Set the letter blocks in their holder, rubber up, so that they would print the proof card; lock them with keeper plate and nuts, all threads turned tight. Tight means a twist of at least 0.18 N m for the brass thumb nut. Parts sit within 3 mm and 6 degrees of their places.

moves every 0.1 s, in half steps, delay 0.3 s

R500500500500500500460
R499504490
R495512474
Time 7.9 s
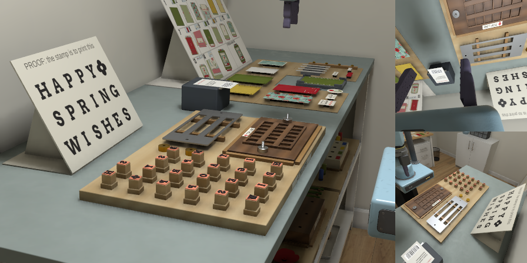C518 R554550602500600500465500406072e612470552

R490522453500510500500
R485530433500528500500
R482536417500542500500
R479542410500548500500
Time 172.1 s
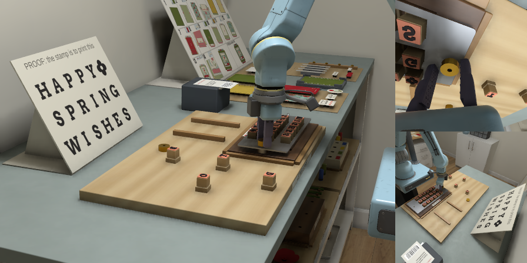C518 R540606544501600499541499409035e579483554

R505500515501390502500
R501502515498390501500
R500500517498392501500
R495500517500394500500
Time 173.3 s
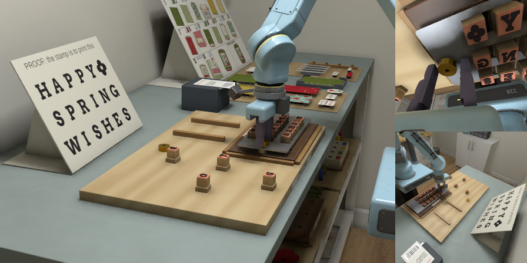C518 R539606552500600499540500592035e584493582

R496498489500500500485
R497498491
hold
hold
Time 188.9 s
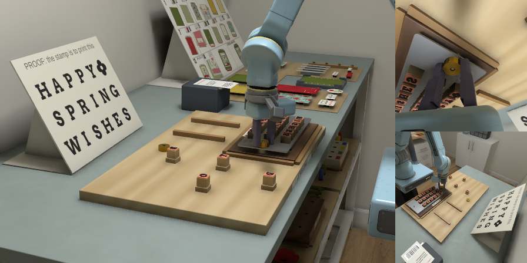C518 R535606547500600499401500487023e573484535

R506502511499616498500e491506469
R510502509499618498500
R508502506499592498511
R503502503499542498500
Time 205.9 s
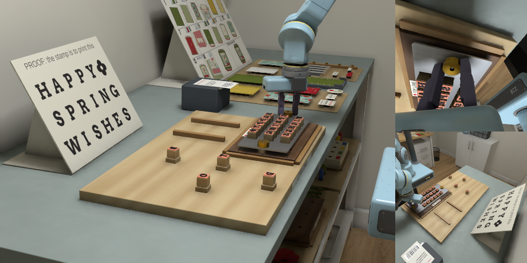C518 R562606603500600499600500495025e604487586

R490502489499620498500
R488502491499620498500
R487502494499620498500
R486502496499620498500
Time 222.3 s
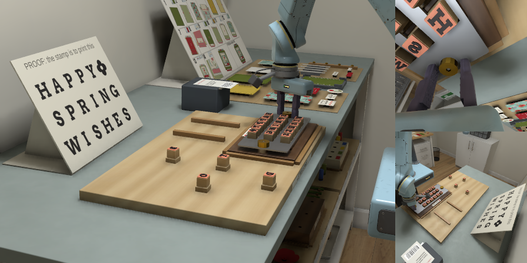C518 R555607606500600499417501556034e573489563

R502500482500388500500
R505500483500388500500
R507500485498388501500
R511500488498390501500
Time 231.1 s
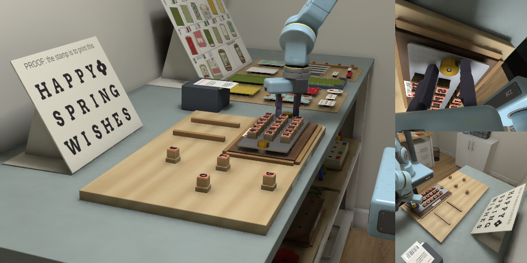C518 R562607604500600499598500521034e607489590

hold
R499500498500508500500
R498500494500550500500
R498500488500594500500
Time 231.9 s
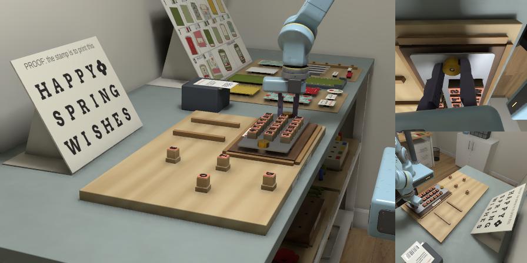C518 R561607603500600499593500464024e602487585

R487500494499618498500
R488500496499618498500
R487500498500618500500
R488500502500620500500
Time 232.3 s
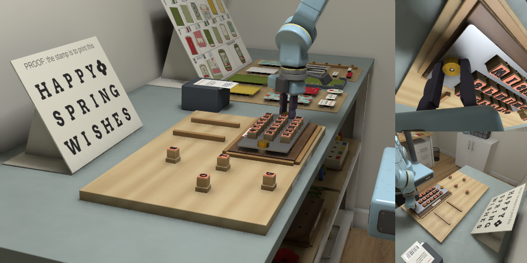C518 R559607601500600499531499405024e594485579

R489500504499620498500
R489500506499618498500
R493500509499616498500
R493500511501618497500
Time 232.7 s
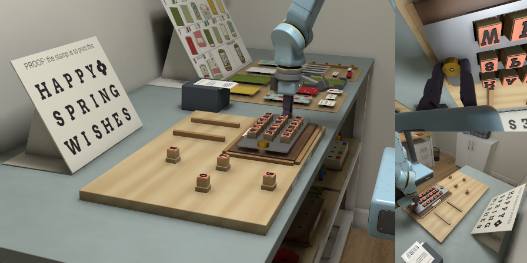C518 R557607601500600499444499417024e587486573

R498500511501616497500
R500500511502616499500
R502500512500616500500
R504500511499616498500
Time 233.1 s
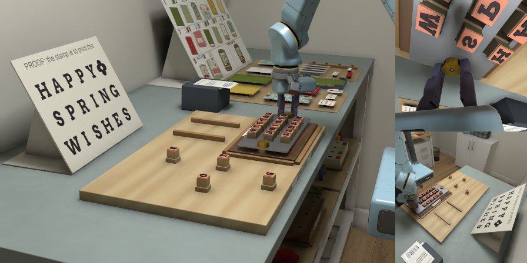C518 R555607603500600499400500490024e580487567

R506500511499616498500
R509500507499616498500
R511500507502616499500
R512500504502618499500
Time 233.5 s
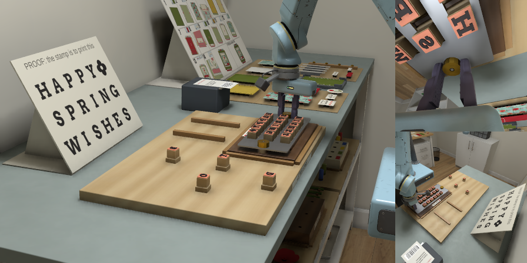C518 R556607606500600499438501579023e572490562

R513500502500618500500
R513500500500612500500
R508500499500570500500
R502502499500524500500
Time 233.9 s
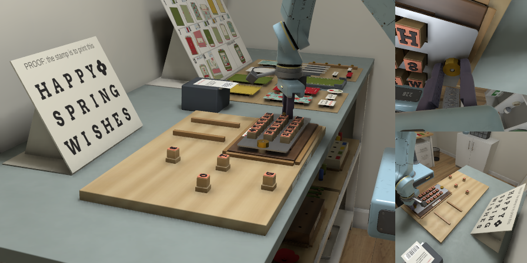C518 R559607607500600499520501598025e565493555

hold
R501502502
R501502502499504498500
R503502501499524498500
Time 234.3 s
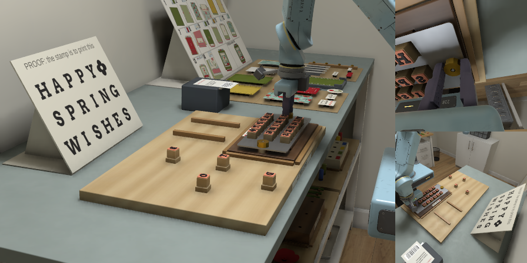C518 R560607607500600499540501591023e562495552

R504502501500542500500
R504502501500534500500
hold
hold
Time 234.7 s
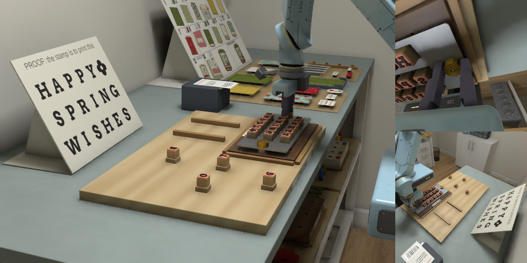C518 R560607607500600499554501584024e560497551

R502500499502502499511
hold
R500500500500502500500
hold
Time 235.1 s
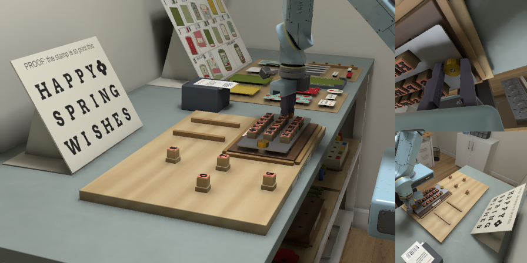C518 R560607606500600499559501581024e560497551

hold
R503498501
R504492505
R503476503
R500460500500496500500
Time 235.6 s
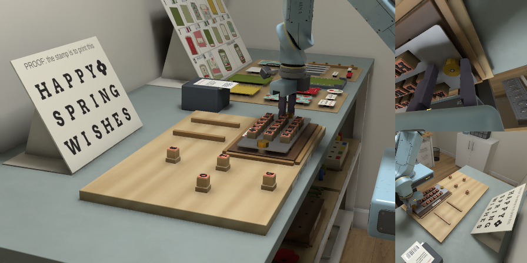C518 R560607607500600499560501580035e560497551

R497442499500470500500
R493428498500442500515
R477416493500426500500
R460416489500416500500
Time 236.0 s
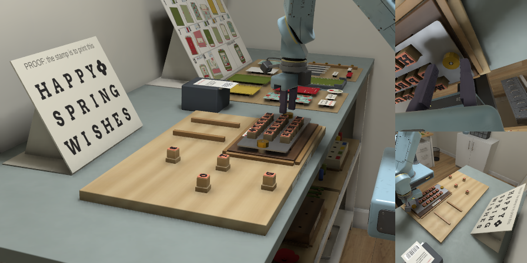C518 R561600607500600499556501583035e565492548

R449428486499414498500
R448442484499416498500
R455456486500422500500
R468470492500434500500
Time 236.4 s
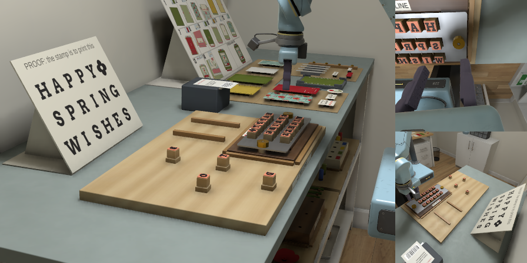C518 R554582605500600499501501600050e577482544

R482484496500460500500
R493496498500486500500
hold
hold
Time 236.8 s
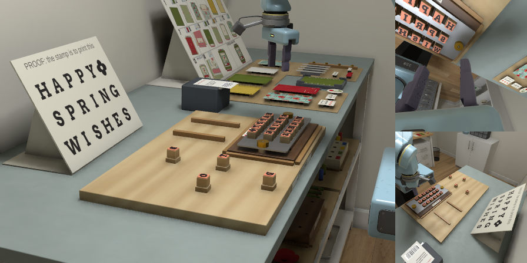C518 R546574603501600500449501586050e582480544

hold
hold
hold
hold
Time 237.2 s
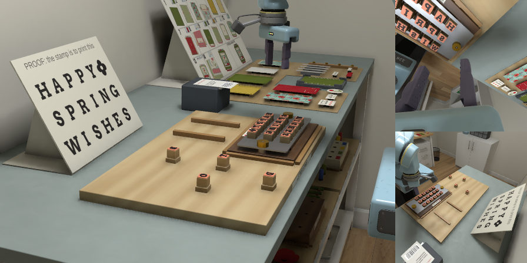C518 R545573603501600500446501584050e582480544

hold
hold
hold
hold
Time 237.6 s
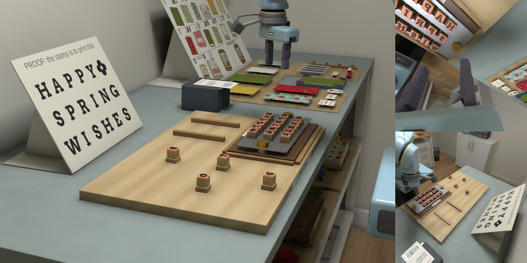C518 R545574603501600500447501585050e582480544

hold
hold
hold
hold
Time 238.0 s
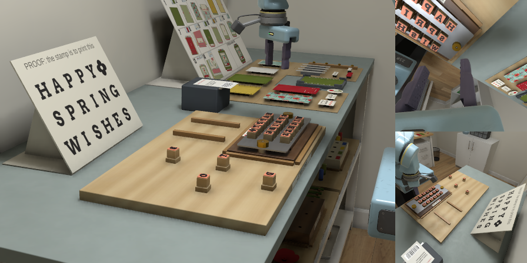C518 R545574603501600500447501585050e582480544

done
